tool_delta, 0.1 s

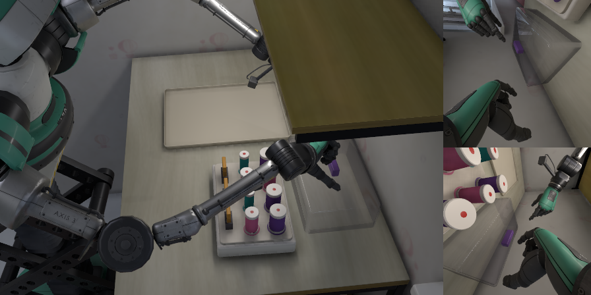R 231 791 698, 71 71 0, 1 0 100, 53, tips 15 0 124, 15 93 125, 6 44 74, -10 40 66, -22 39 60. L 265 793 964, 72 64 27, -35 0 94, 53, tips 15 0 124, 15 -93 125, 6 -43 74, -10 -41 66, -21 -39 60. Base. Camera 946, -2 71 70, 100 3 0

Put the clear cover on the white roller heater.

R500499499500500500501t500500500i500500500m500501500r500500500l500500500 L500500498500500500499t500500500i500500500m500500500r500500500l500500500 B511501542
